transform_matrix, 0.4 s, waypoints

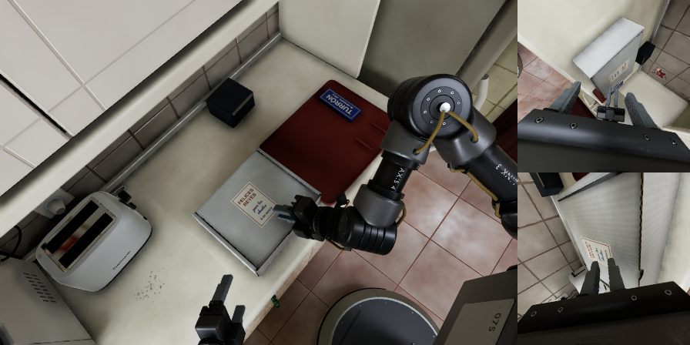R 562 -54 126, 78 13 -61, -62 3 -78, 16. L 523 172 181, 35 -72 -60, 54 -37 76, 80. Base. Camera 399 145 908, 32 -29 -90, -79 -61 -8
right matrix: 0.080 -0.619 0.781 0.562 -0.991 0.033 0.127 -0.054 -0.104 -0.785 -0.611 0.126; gripper: 0.016
left matrix: 0.762 0.543 0.354 0.523 0.594 -0.367 -0.716 0.172 -0.259 0.755 -0.602 0.181; gripper: 0.080
base: 0.000 0.000 0.000

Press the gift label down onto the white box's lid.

right matrix: 0.080 -0.620 0.781 0.596 -0.991 0.034 0.128 -0.046 -0.106 -0.784 -0.612 0.122; gripper: 0.036
left matrix: 0.762 0.543 0.353 0.523 0.594 -0.367 -0.716 0.172 -0.259 0.755 -0.602 0.181
